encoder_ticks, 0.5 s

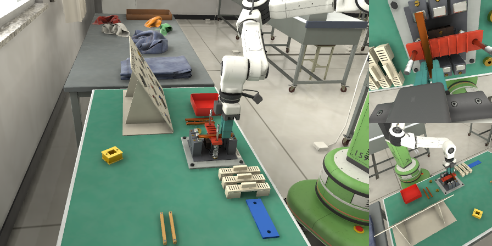R joints 55 79 -114 107 71 -71 79, 813 -69 93, 0 0 -100, -37 -93 0, 11. Torso joints 524. Base. Camera 1409 638 639, -46 -74 -49, -86 50 4
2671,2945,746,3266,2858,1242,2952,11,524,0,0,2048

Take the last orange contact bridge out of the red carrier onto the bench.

2718,3010,799,3337,2921,1201,2943,0,524,0,0,2048
